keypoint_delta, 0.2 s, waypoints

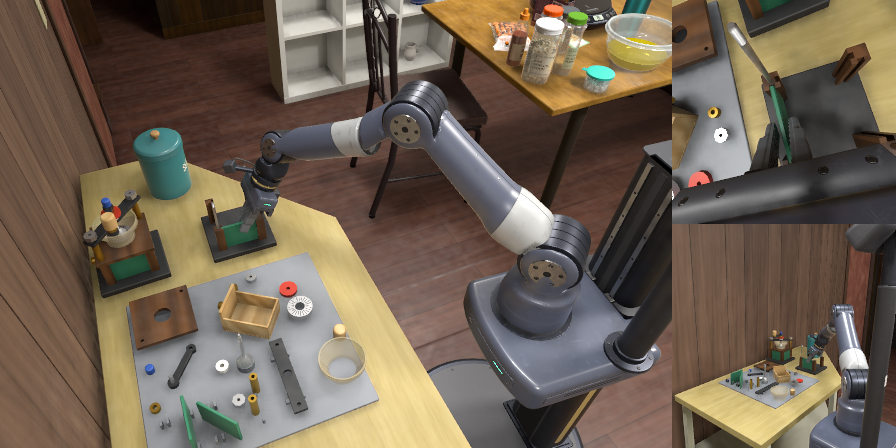R -225 899 887, -45 87 -18, -37 0 93, 15. Base. Camera 977, 0 71 70, 100 1 0

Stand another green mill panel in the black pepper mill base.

R501459497500500494495500505 B500500500
